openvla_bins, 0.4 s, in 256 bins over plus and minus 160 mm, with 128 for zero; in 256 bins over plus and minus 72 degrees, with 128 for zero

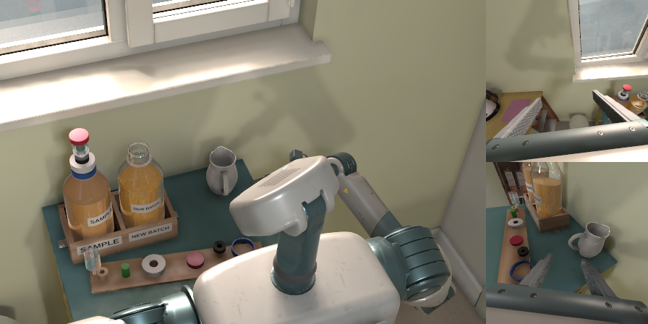R 24 87 2032, -78 28 57, 25 -69 68, 74. L -555 -17 1336, -45 -10 89, 86 -29 41, 128. Base. Camera 1598, 5 -69 -72

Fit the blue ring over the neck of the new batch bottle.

124 176 85 127 142 139 147 128 128 128 128 128 128 255 128 128 128
